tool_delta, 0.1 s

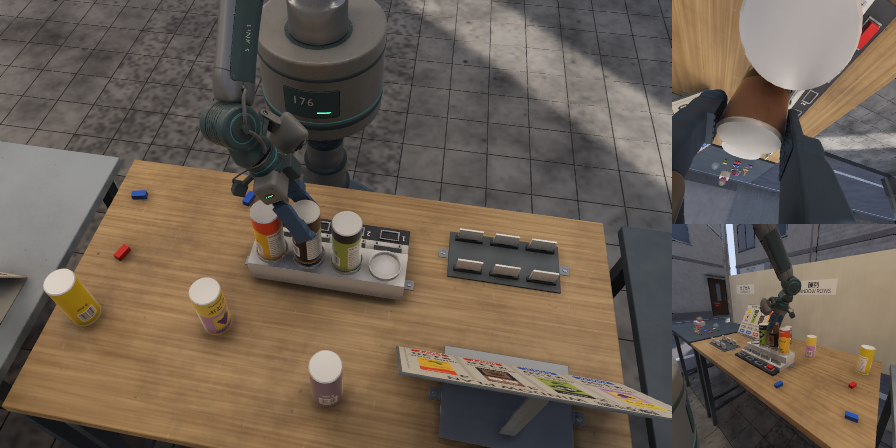R -61 830 633, 47 88 -1, 2 0 100, 61. Base. Camera 1017, -1 81 58, 100 1 0

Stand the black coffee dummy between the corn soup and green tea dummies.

R502500504498500500495 B500500500
